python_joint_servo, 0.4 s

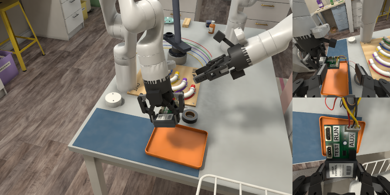R joints -53 20 -45 128 18 23 129, 430 -389 146, 29 8 -95, 70 67 26, 64. L joints 34 52 -5 62 -54 75 129, 404 -240 238, -50 -66 -57, -64 72 -27, 69. Camera 836 -709 670, -64 40 -65, 53 85 0
right.servo_j([-0.920, 0.356, -0.788, 2.227, 0.310, 0.398, 2.244])
right.gripper.move(0.064)
left.servo_j([0.595, 0.913, -0.086, 1.087, -0.946, 1.311, 2.247])
left.gripper.move(0.069)

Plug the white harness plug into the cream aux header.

right.servo_j([-0.594, 0.459, -0.594, 2.125, 0.391, 0.530, 1.973])
right.gripper.move(0.055)
left.servo_j([0.612, 0.785, -0.050, 1.232, -0.862, 1.276, 2.241])
left.gripper.move(0.085)
